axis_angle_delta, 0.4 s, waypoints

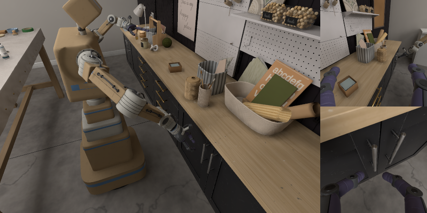R 465 -535 639, 60 -28 -75, -48 -88 -5, 34, tips 0 -26 146, 0 24 147. L 439 313 1044, 47 -87 -18, -88 -48 2, 126, tips 0 75 146, 0 -74 147. Camera 76 -1112 1428, 26 75 -60, 94 -35 -3

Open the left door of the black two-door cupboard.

right position: 1.9 -0.4 -2.5; rotation: -0.79 -0.55 -0.28 7.5; gripper: 3.5; thumb: 0.0 0.0 0.0; index: 0.0 0.2 0.0
left position: 0.0 0.0 0.0; rotation: -0.43 -0.87 -0.23 0.1
